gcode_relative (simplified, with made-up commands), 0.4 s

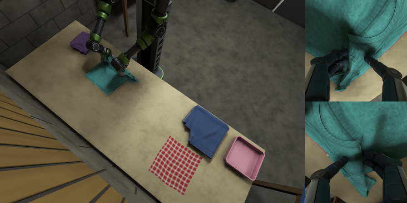R 349 -87 21, 0 0 -100, 86 -52 0, 35, tips 0 -26 146, 12 26 146, -12 26 147. L 352 74 22, 0 0 -100, -87 -49 0, 35, tips 0 27 145, 12 -26 147, -12 -25 147. Base. Camera 781 592 1113, -33 -15 -93, -60 79 8

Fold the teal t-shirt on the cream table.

T1 G91 G1 X-1.9 Y1.8 Z0.6 A0.0 B0.0 C0.0 S20.5
T1 M100 (thumb) 0.0 5.4 0.0
T1 M100 (index) 0.0 -4.4 0.0
T1 M100 (middle) 0.0 -5.4 0.0
T2 G91 G1 X-2.1 Y-1.2 Z0.3 A0.0 B0.0 C0.0 S19.8
T2 M100 (thumb) 0.0 -5.6 0.0
T2 M100 (index) 0.0 5.4 0.0
T2 M100 (middle) 0.0 5.2 0.0
